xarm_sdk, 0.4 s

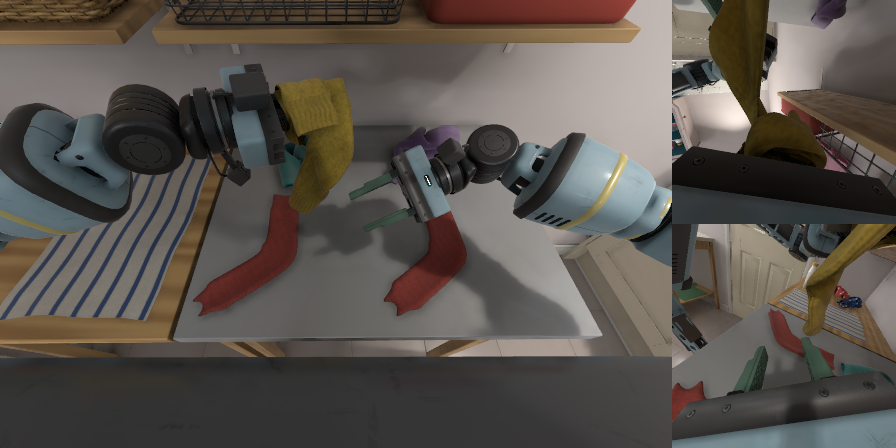R 449 -46 125, -27 91 -32, 78 40 47, 47. L 499 6 279, 34 -94 -7, 92 31 24, 3. Base. Head 0 56. Camera 190 0 467, 56 0 -83, 0 -100 0
right.set_servo_cartesian([448.8, -46.1, 124.8, 123.9, -55.1, 167.6])
right.set_gripper_position(367)
left.set_servo_cartesian([498.7, 5.5, 278.8, 105.6, 75.4, 35.0])
left.set_gripper_position(21)
base.move(0.0, 0.0, 0.0)
head.move(-0.1, 55.9)

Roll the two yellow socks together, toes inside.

right.set_servo_cartesian([458.0, -35.0, 118.1, 129.3, -67.8, 157.2])
left.set_servo_cartesian([498.6, 5.5, 278.9, 105.6, 75.5, 35.0])
left.set_gripper_position(0)
head.move(-0.2, 55.7)
